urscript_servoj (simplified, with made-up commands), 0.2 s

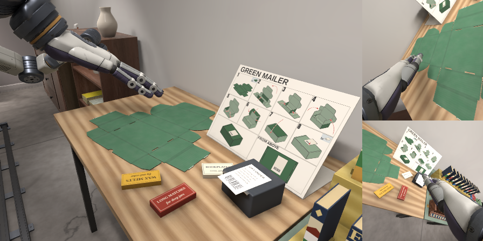R joints 54 83 -30 121 -103 83 -145, 472 -380 1117, 0 0 -100, 100 0 0, 28, tips 55 104 75, 26 140 101, 4 153 102, -17 145 97, -40 121 88. L joints 44 38 -32 99 43 -86 14, 610 248 944, -6 9 -99, -96 27 8, 30, tips 56 -104 74, 27 -144 96, 4 -153 102, -17 -142 101, -39 -121 88. Torso joints 703. Base. Camera 433 -816 1293, 36 82 -44, 91 -41 0
right: servoj([0.9374, 1.4406, -0.5225, 2.1146, -1.7971, 1.4419, -2.5312])
right: rq_move(180)
right: set_thumb([0.055, 0.104, 0.075])
right: set_index([0.026, 0.140, 0.101])
right: set_middle([0.004, 0.153, 0.102])
right: set_ring([-0.017, 0.145, 0.097])
right: set_little([-0.040, 0.121, 0.088])
left: servoj([0.7672, 0.6565, -0.5542, 1.7206, 0.7440, -1.4995, 0.2469])
left: rq_move(175)
left: set_thumb([0.056, -0.104, 0.074])
left: set_index([0.027, -0.144, 0.096])
left: set_middle([0.004, -0.153, 0.102])
left: set_ring([-0.017, -0.142, 0.101])
left: set_little([-0.039, -0.121, 0.088])
set_torso([0.703])
set_base([0.000, 0.000, 0.0000])

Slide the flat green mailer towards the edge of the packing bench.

right: servoj([0.9372, 1.4415, -0.5223, 2.1147, -1.7966, 1.4418, -2.5317])
right: set_thumb([0.056, 0.104, 0.075])
right: set_index([0.026, 0.142, 0.098])
right: set_ring([-0.018, 0.145, 0.097])
right: set_little([-0.040, 0.122, 0.085])
left: servoj([0.7163, 0.7246, -0.5475, 1.6905, 0.8639, -1.5016, 0.0989])
left: set_index([0.027, -0.144, 0.097])
left: set_ring([-0.018, -0.145, 0.097])
left: set_little([-0.040, -0.123, 0.085])
set_base([0.000, 0.000, 0.0002])
